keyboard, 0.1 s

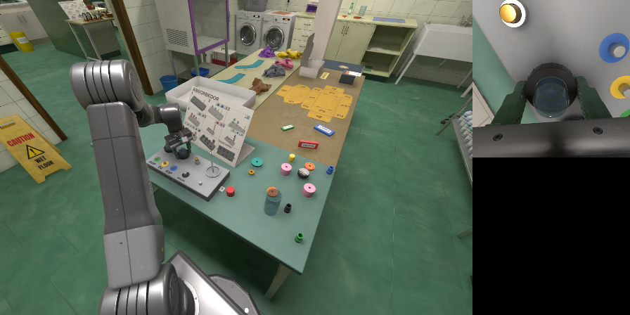R -256 634 656, 0 100 0, -77 0 -64, 56. Base. Head -52 45. Camera 696, 0 71 70, 100 0 0

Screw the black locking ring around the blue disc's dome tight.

> z11
